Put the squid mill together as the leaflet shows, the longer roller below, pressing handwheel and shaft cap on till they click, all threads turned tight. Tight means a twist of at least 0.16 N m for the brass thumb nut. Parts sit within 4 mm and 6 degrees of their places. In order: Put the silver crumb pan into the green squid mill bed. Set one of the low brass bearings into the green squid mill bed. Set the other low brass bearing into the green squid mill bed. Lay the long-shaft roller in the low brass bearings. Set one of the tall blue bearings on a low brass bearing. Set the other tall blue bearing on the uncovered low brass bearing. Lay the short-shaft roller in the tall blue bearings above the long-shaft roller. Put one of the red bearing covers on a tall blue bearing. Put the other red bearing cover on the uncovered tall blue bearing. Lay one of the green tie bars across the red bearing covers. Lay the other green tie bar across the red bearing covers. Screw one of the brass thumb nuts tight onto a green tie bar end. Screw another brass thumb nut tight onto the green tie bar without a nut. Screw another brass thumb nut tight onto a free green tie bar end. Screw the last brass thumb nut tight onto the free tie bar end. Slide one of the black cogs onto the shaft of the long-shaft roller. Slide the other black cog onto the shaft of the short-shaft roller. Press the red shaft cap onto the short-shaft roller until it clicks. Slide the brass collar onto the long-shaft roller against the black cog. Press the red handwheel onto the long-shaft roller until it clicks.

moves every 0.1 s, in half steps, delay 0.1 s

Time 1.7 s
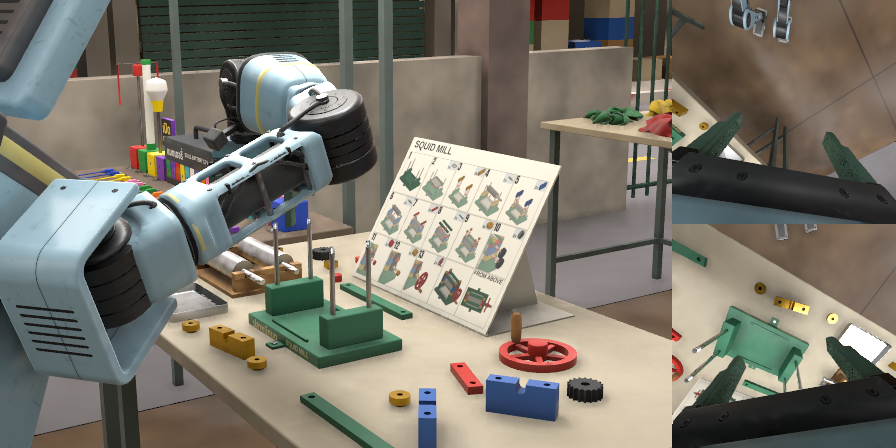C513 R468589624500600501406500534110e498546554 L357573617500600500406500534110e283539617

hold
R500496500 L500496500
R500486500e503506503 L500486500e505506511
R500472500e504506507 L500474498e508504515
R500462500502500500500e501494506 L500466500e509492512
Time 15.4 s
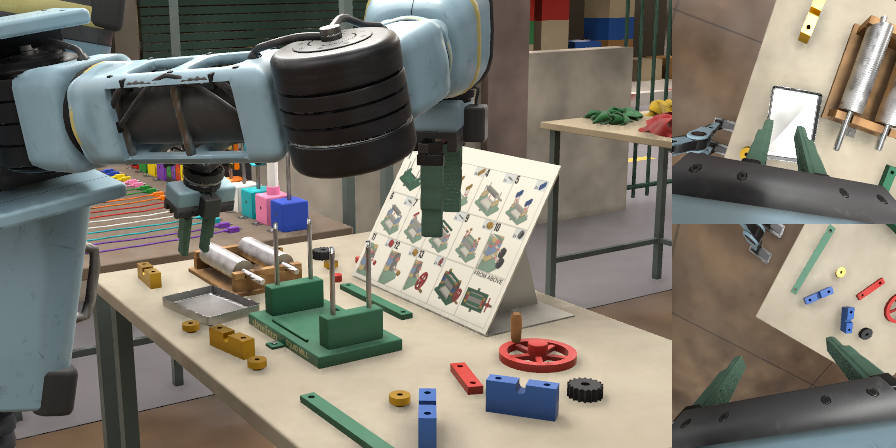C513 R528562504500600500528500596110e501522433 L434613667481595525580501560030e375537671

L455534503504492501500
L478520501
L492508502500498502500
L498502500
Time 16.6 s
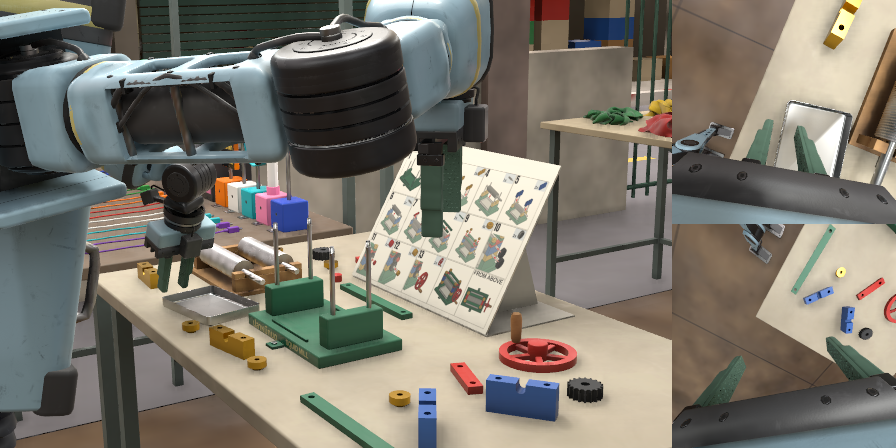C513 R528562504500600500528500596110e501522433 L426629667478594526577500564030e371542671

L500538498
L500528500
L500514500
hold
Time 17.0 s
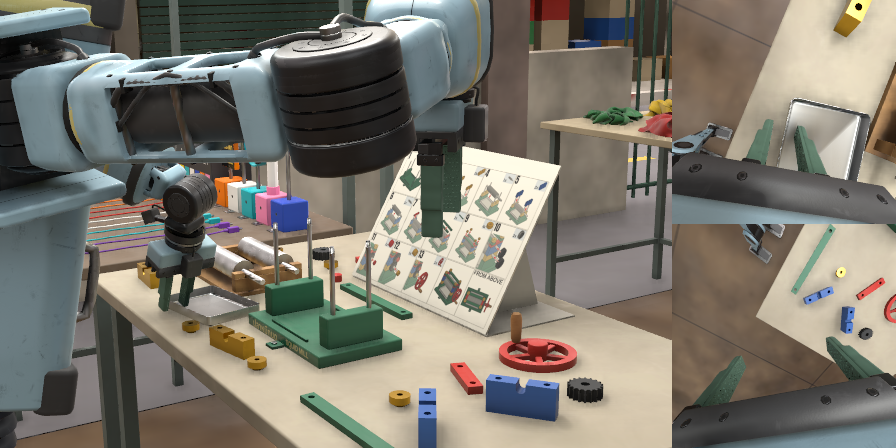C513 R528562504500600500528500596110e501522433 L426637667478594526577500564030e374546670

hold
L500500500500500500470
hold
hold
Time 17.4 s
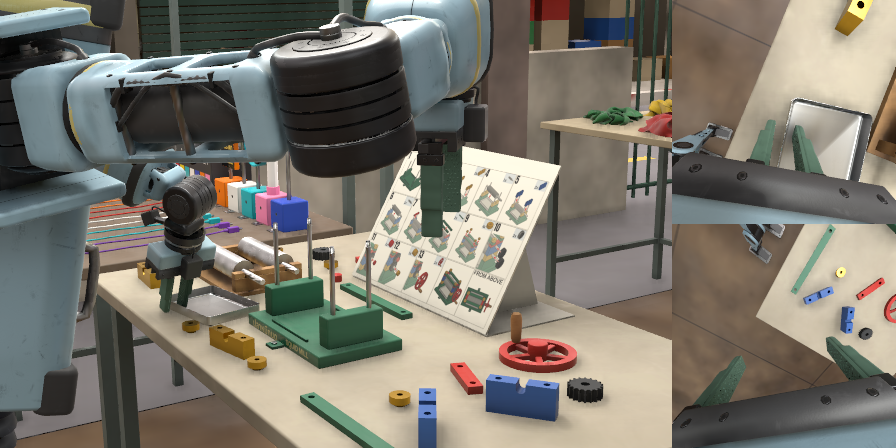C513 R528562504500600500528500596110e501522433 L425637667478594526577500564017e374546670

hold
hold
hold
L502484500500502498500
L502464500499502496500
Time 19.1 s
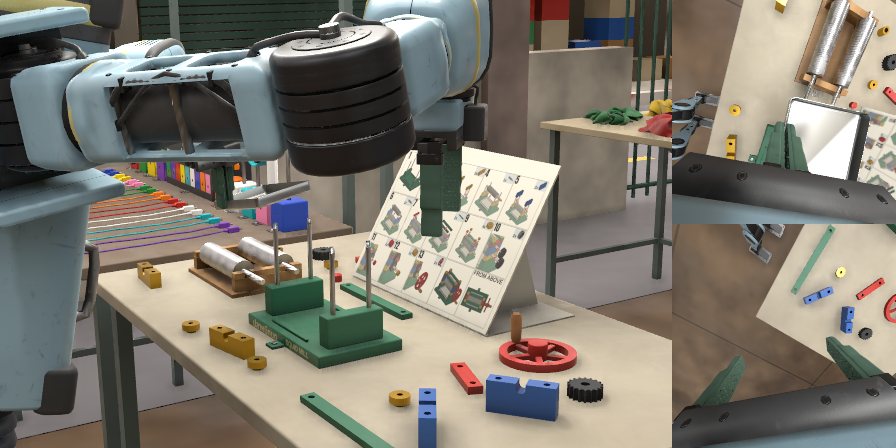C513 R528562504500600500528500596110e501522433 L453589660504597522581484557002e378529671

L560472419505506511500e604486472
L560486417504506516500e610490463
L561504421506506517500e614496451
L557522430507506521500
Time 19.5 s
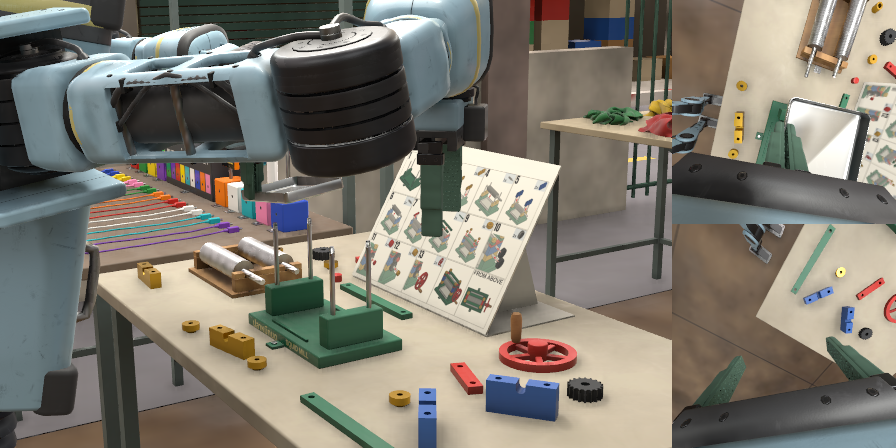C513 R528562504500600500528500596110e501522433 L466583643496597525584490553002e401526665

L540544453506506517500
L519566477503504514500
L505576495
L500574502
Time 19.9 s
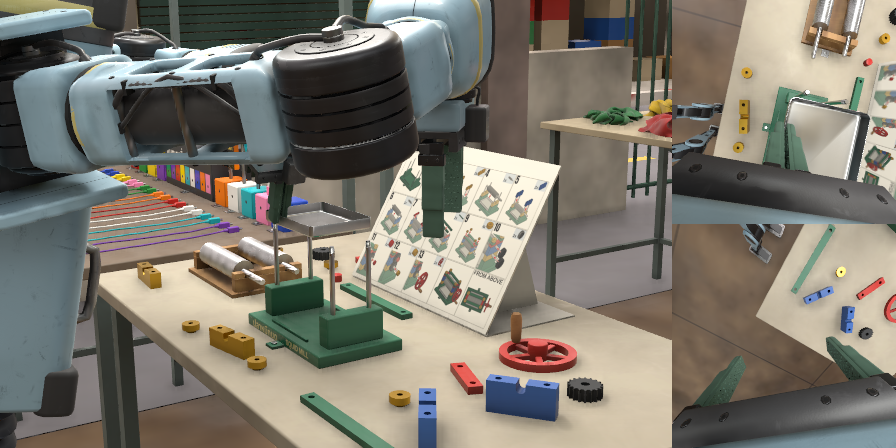C513 R528562504500600500528500596110e501522433 L475592632484594529587500549002e419531655

L499572502
L500570500e506530490
L502556500
L500540500
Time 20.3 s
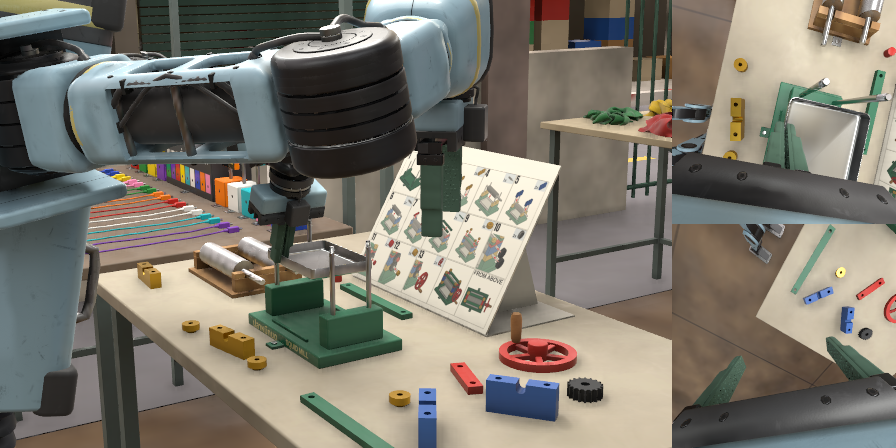C513 R528562504500600500528500596110e501522433 L475609632483594529587500549002e420538654

L498522500
hold
hold
hold
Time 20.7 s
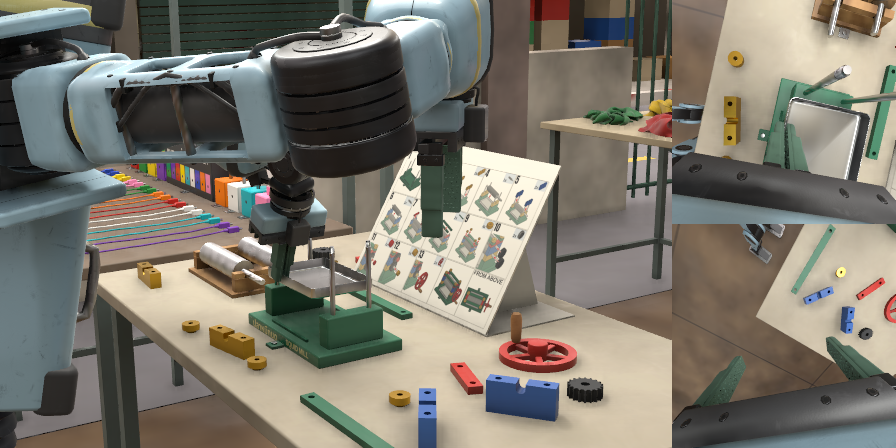C513 R528562504500600500528500596110e501522433 L475614632483594529587500549002e420541653

L502512500500500502500
L502524501
L502526501500502500500
L502522500
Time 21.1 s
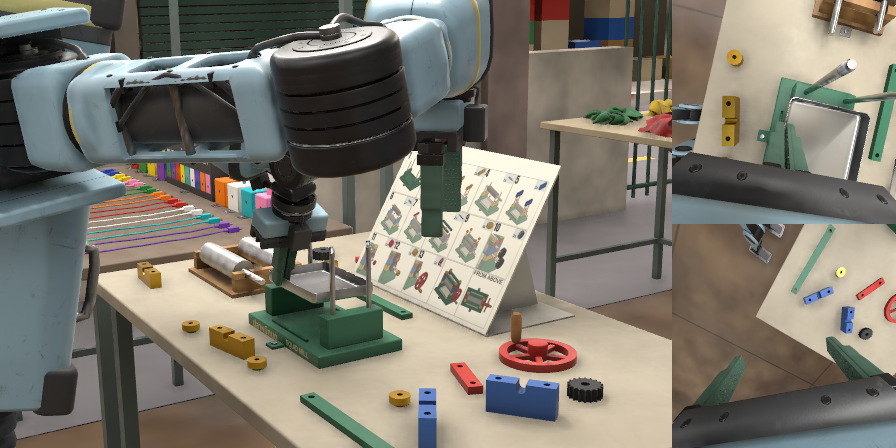C513 R528562504500600500528500596110e501522433 L475617632482594529587501549002e421543652

L500520500
L500516500
L500508500
hold
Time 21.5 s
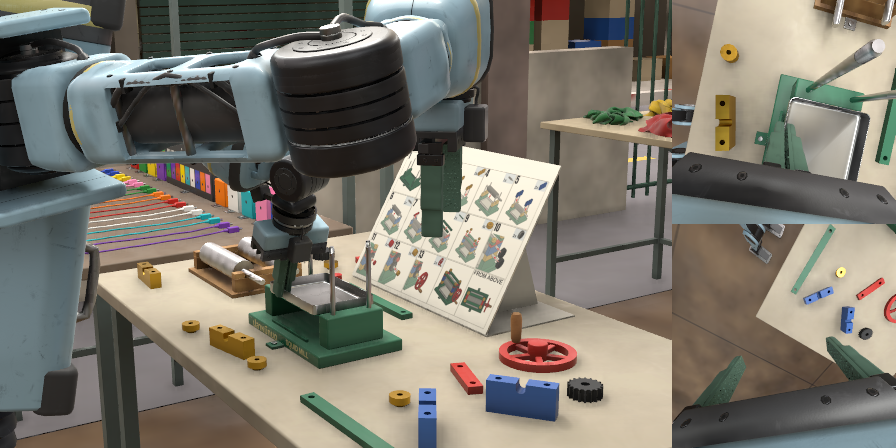C513 R528562504500600500528500596110e501522433 L476621632483594529587501549002e421545651

L500500500
hold
L500502500
L500510500
L500520500
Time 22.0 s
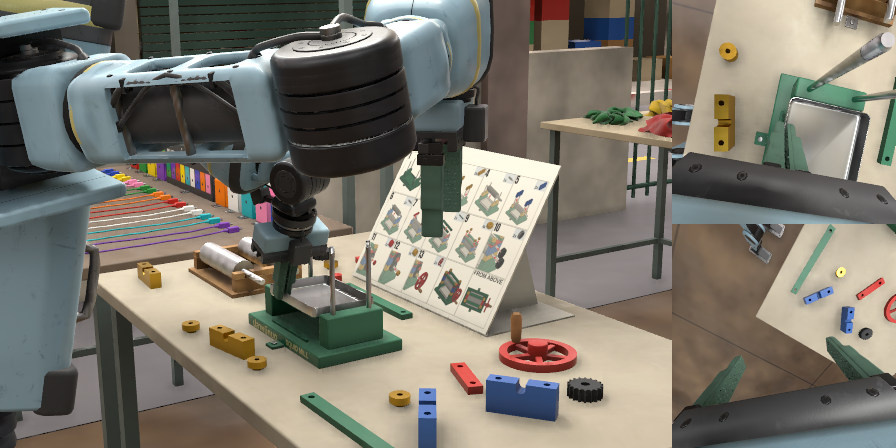C513 R528562504500600500528500596110e501522433 L476622632483594529587501549002e421545651

L500528500
L502532500
L500530500
L500524500
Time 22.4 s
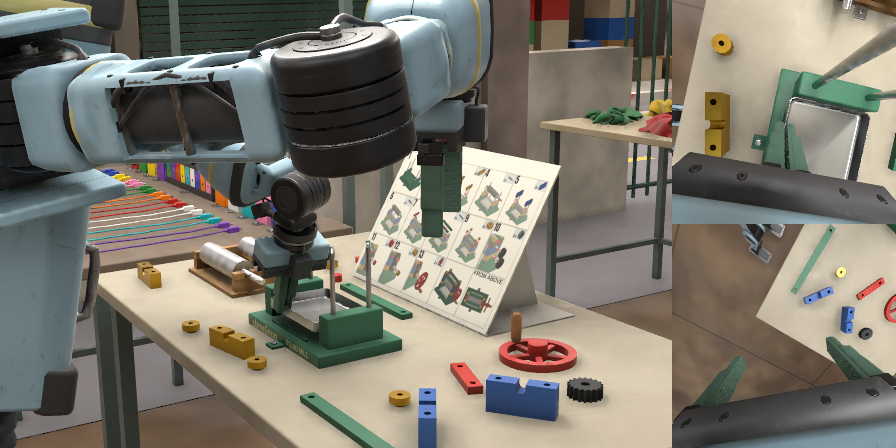C513 R528562504500600500528500596110e501522433 L475629632482594529587501549002e422549650

L502518500
L500514498
L500508500
hold
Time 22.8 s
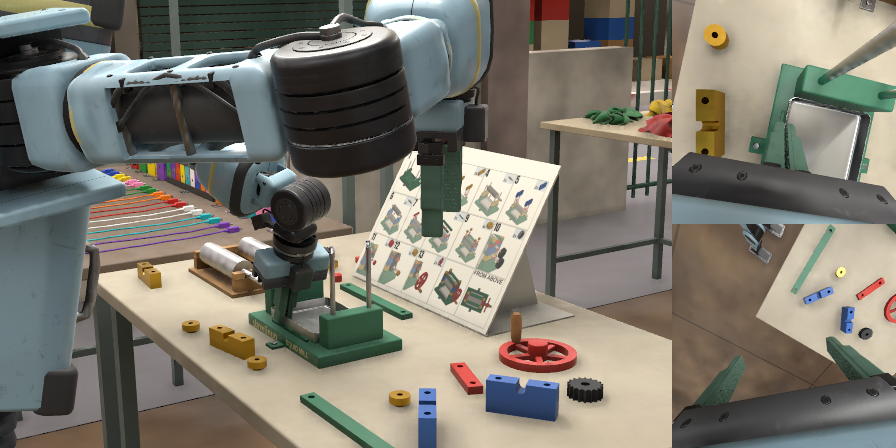C513 R528562504500600500528500596110e501522433 L476632632483594530587500549002e422551648

hold
hold
L500500500
hold
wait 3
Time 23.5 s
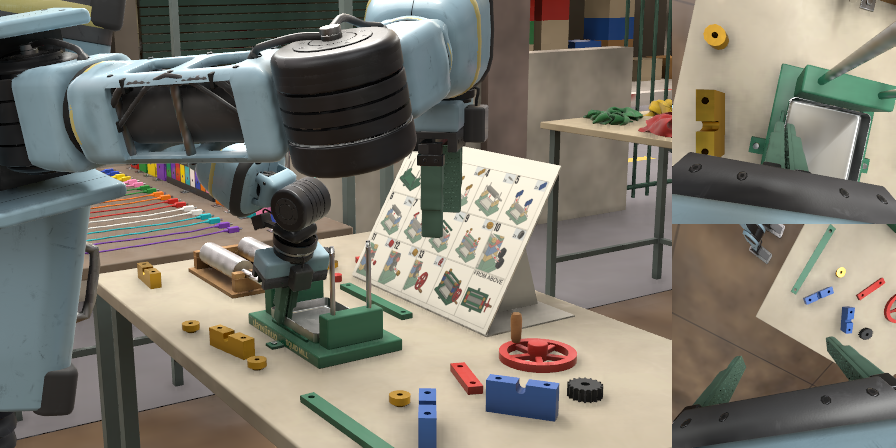C513 R528562504500600500528500596110e501522433 L476632632483594529587501549002e422551649

hold
hold
hold
L500500500500500500512
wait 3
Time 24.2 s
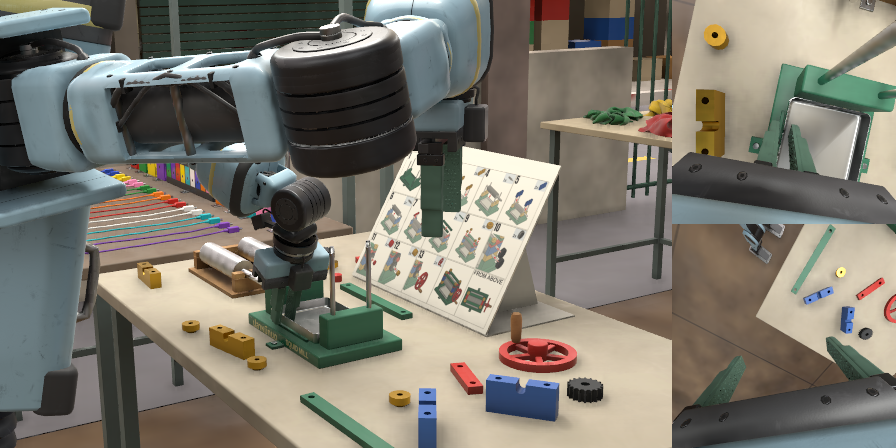C513 R528562504500600500528500596110e501522433 L476632632483594530587501549014e422551648

hold
L500490500
L500476500
L500454500500502502500
L500436500500504502500
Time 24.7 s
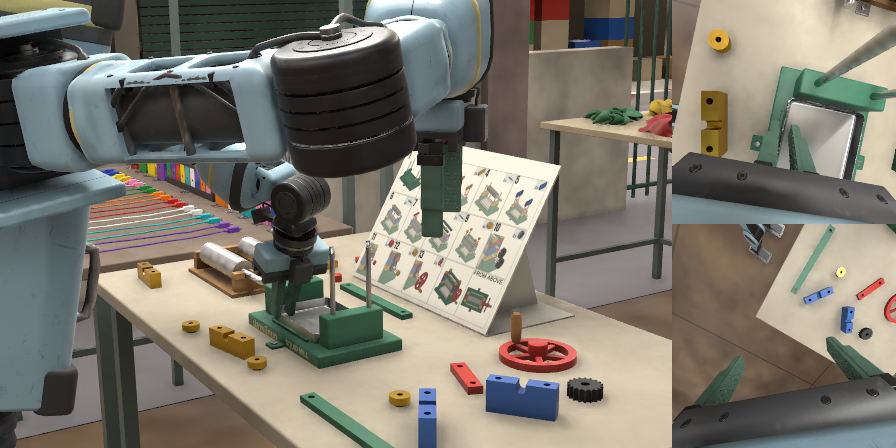C513 R528562504500600500528500596110e501522433 L476628632483594529587501549014e422550649

L498436499500514500500
L495454497500526500540
L493468496502534500540
L488474493502538501540
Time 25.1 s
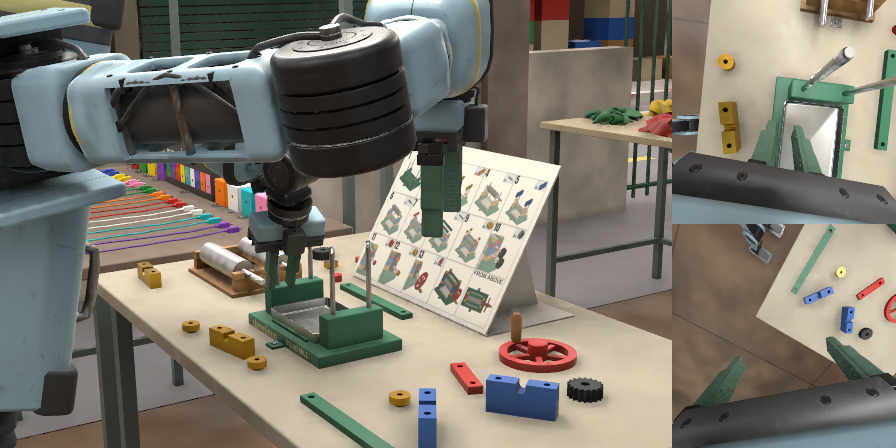C513 R528562504500600500528500596110e501522433 L475617632487594532593500536030e420543652

L483480490502540501540
L481484488502538500540e483478516
L478488487502538500540
L477494483502538500530
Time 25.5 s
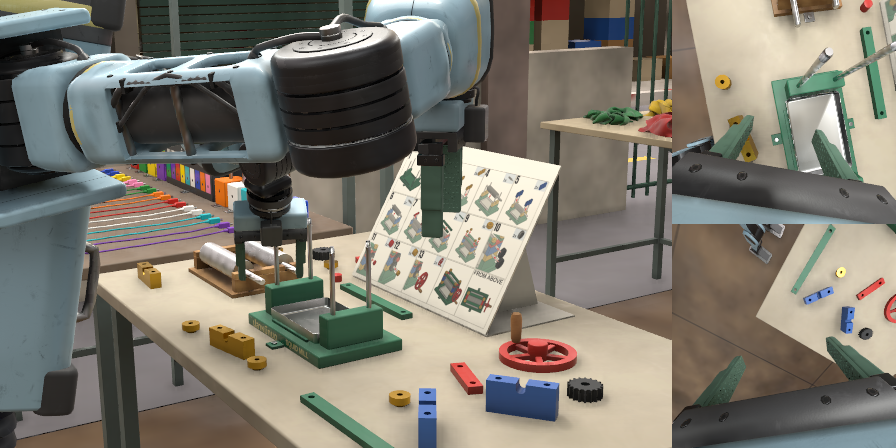C513 R528562504500600500528500596110e501522433 L471612629498593536600500507087e416539656

L477500483502538500500
L477504483502538500500
L477508483502536500500
L477510481502536500500
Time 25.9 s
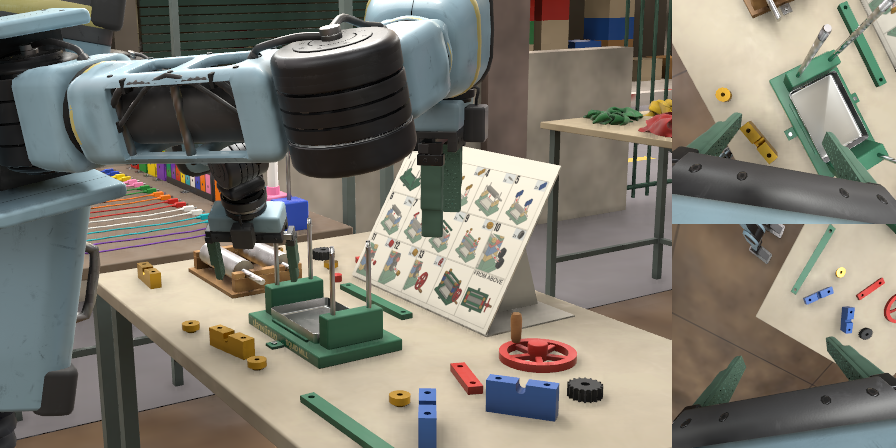C513 R528562504500600500528500596110e501522433 L466612626509593537598499478110e412537659

L477514483504538499500
L477516483504538499500
L479518482502538500500
L480520484502538500500e485498508
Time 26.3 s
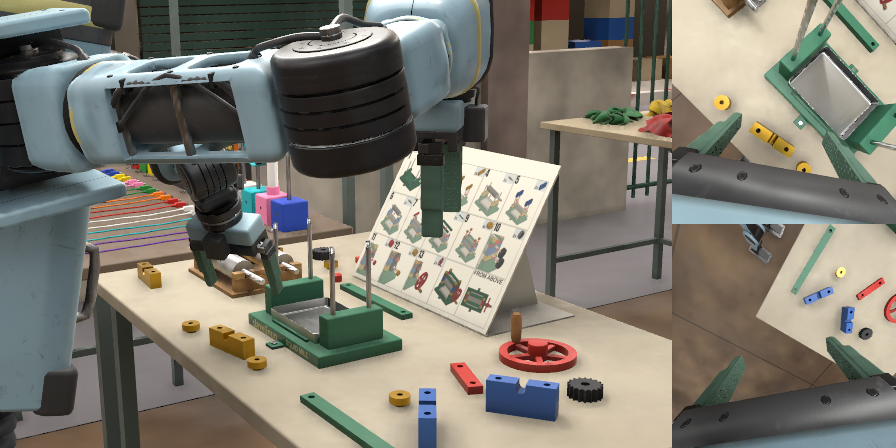C513 R528562504500600500528500596110e501522433 L461615622520591535587499451110e409538661

L480522484502538500500
L480522484502536500500
L484520485502530500500
L489514490502520500500
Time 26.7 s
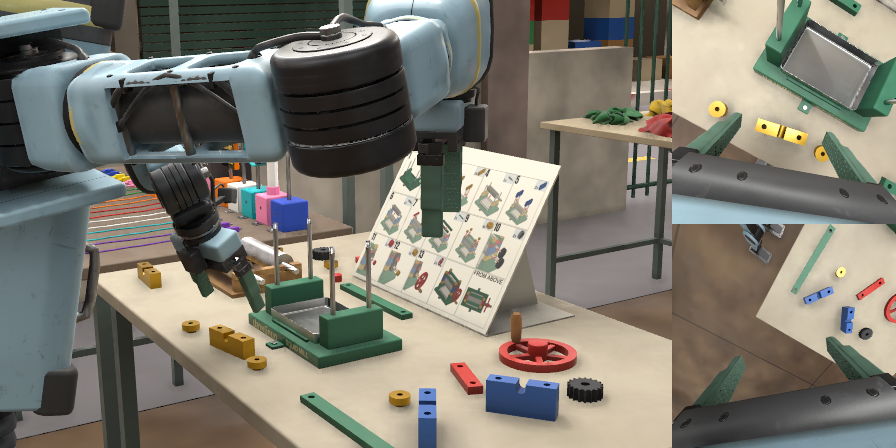C513 R528562504500600500528500596110e501522433 L457620618530591529571500429110e405538663

L495506495500510500500
L498502499
hold
L500500500500500500500
hold
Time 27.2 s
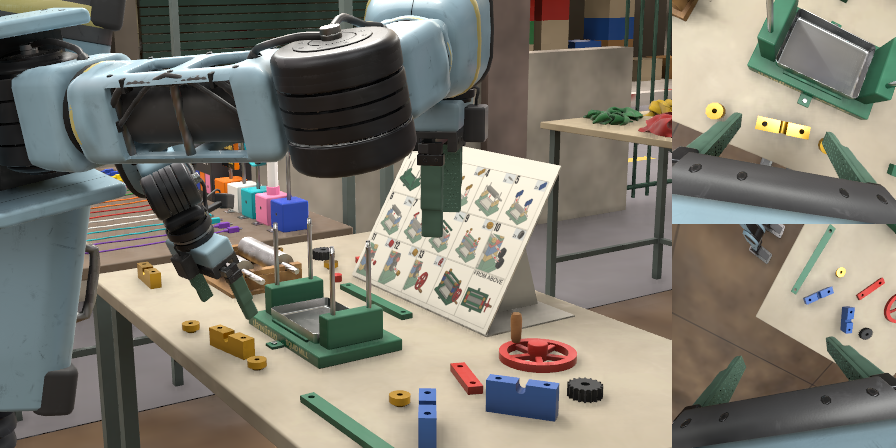C513 R528562504500600500528500596110e501522433 L456621617532591527565500424110e404539663

L500510500
L501526498
L503542497
L503552497
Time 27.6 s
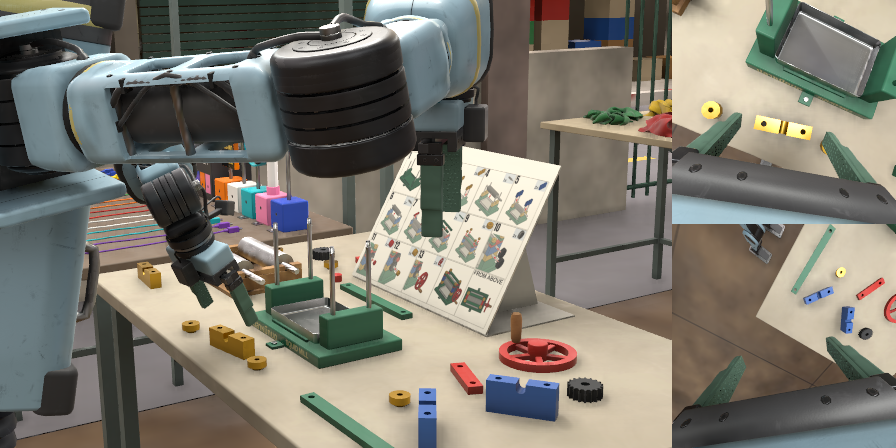C513 R528562504500600500528500596110e501522433 L456625617532591527565500424110e405541663

L501552498
L500544500
L500528500500502500500
hold
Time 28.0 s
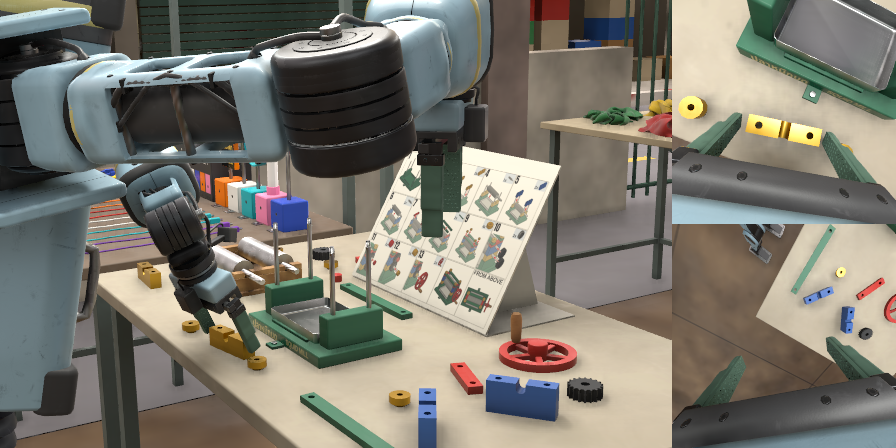C513 R528562504500600500528500596110e501522433 L456635617532591528566500424110e406547660

hold
L500500500500500500460
L500500500500500500460
L500500500500500500460
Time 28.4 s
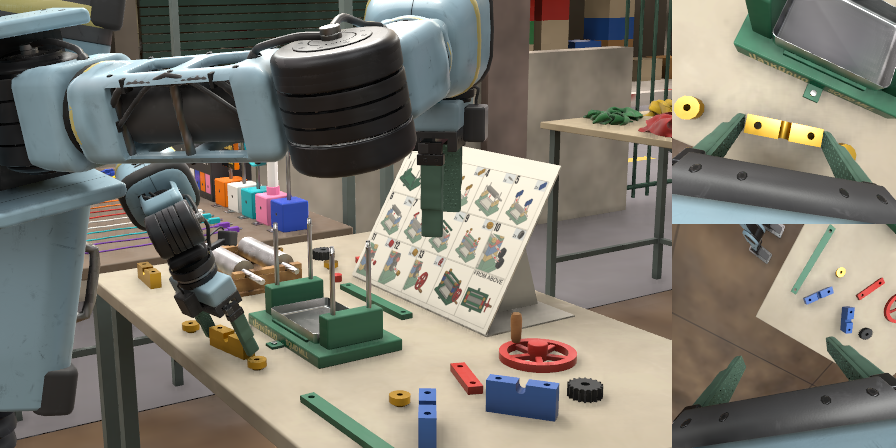C513 R528562504500600500528500596110e501522433 L457636616532591527565500424095e406548660

L500500500500500500460
L500500500500500500490
L500500500500500500490
L500500500500500500490
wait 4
L500486500500498500500
L500468500498496500500
L509444504494486501500
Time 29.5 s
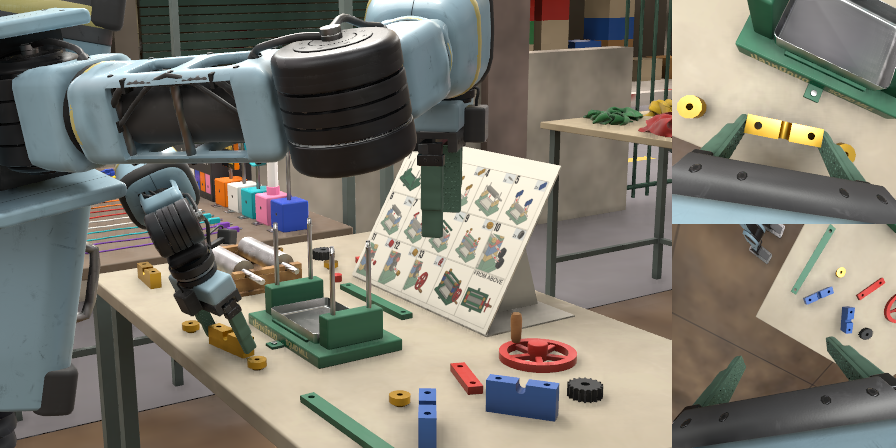C513 R528562504500600500528500596110e501522433 L456634617531591527566500425092e406548660

L517426510493474504500e502454508
L522418515493468504500e506450507
L527418516493466504500e507454504
L531422515493464504500e512460499
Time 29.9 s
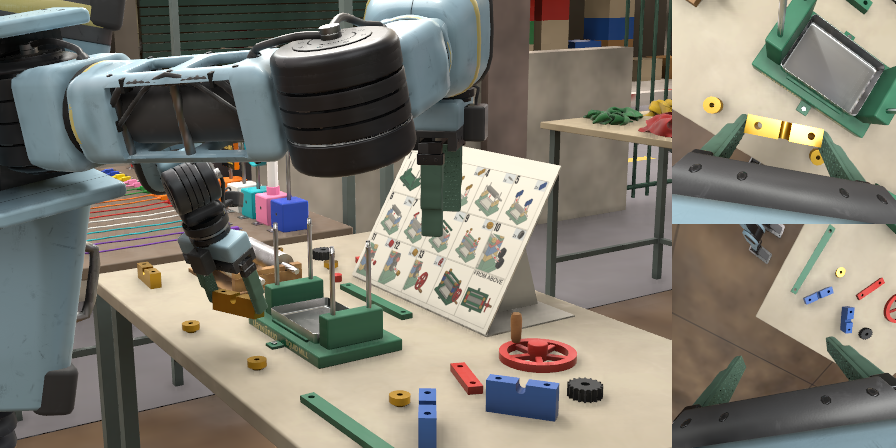C513 R528562504500600500528500596110e501522433 L460619619524593527579498438092e406539662

L534420512497464503500e519460493
L536426505499464504500e529466485
L539432501499464504500e536470479
L544438495500466502500e541472475
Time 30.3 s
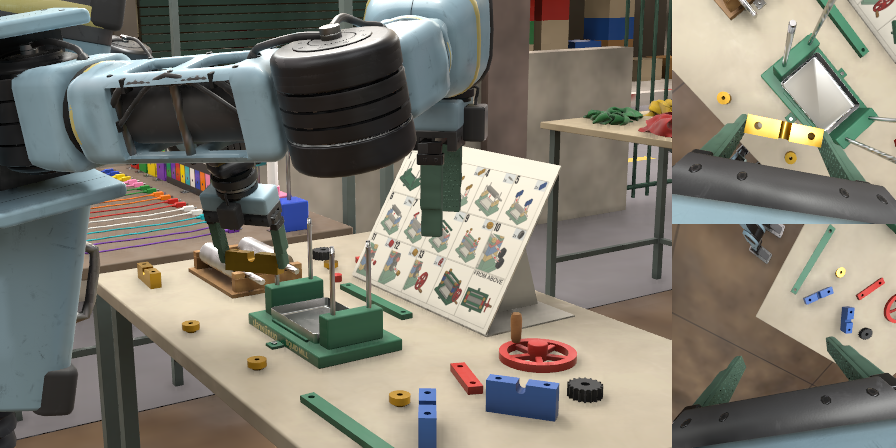C513 R528562504500600500528500596110e501522433 L467603621512595530593500462092e410531661

L547444490500466502500e548476468
L550450486503466503500e552480460
L553454481504464501500e555482456
L554466478504464501500e556488451
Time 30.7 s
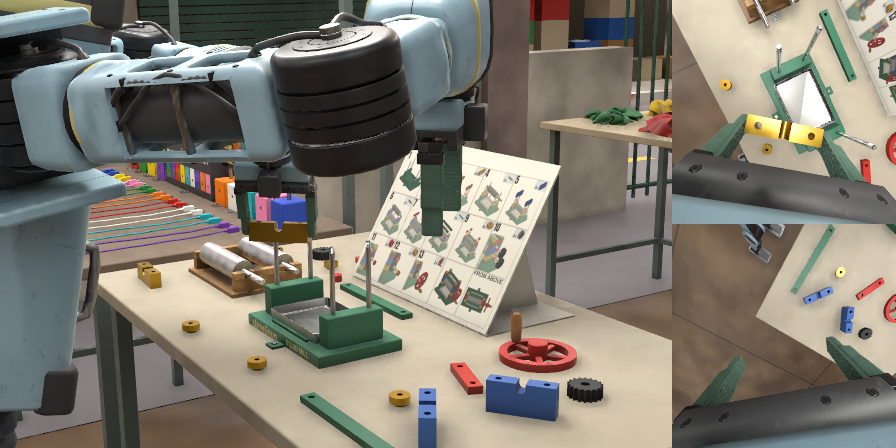C513 R528562504500600500528500596110e501522433 L478591619502595533599503488092e420526654

L554472476504466501500e555492445
L556476476506466501500e554494441
L555484474506466501500e552500436
L553494473506466501500e552506434
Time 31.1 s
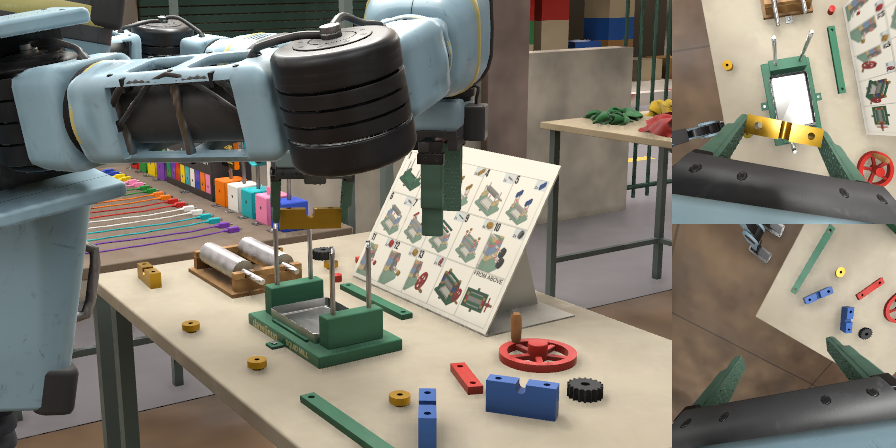C513 R528562504500600500528500596110e501522433 L490586614491593535599504515092e432524642

L555492474508466498500e546504429
L550504475508466498500e544512427
L546504478507470496500e536512429
L533508484505478497500e525512444
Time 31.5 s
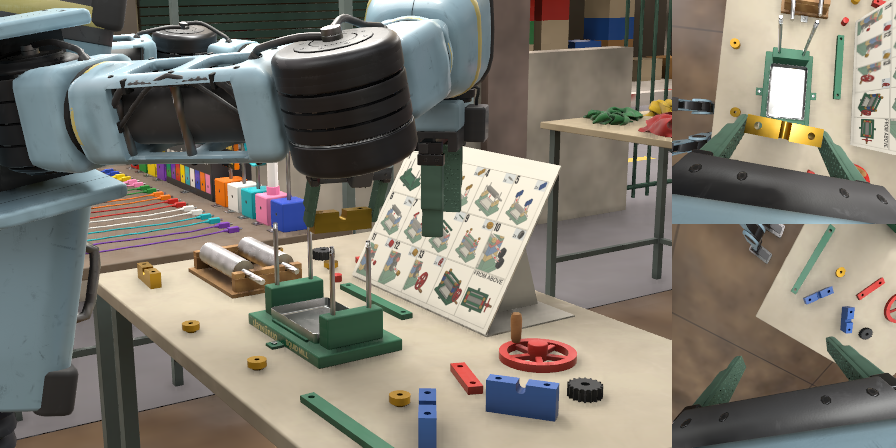C513 R528562504500600500528500596110e501522433 L501586609482592536592502540092e443526627

L520504491506486499500e515506461
L507502496
L501500498500498500500
L500496500
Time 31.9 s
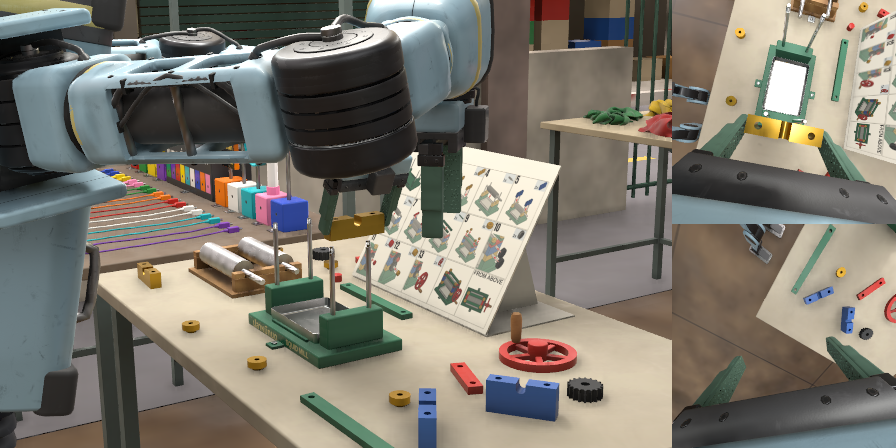C513 R528562504500600500528500596110e501522433 L505588607479591537588500548092e447528618

hold
L499498502
L496504509502500500500
L493510514
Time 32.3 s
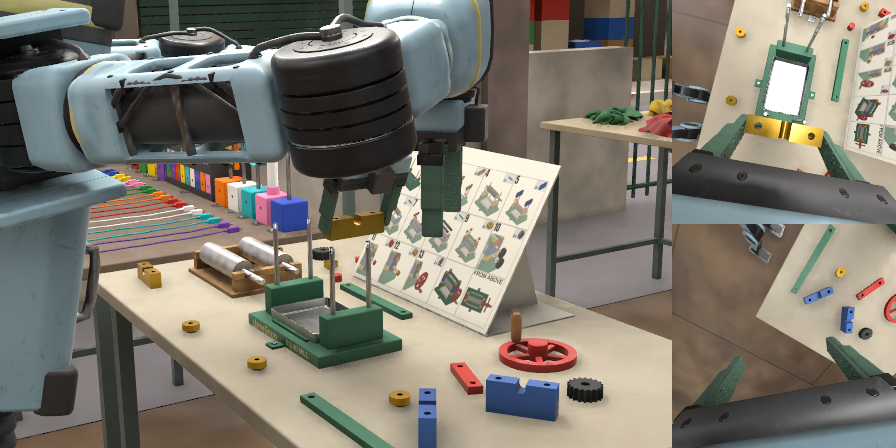C513 R528562504500600500528500596110e501522433 L505588607480591536588500548092e447528618

L492514516
L494514516
L497516511
L499518502
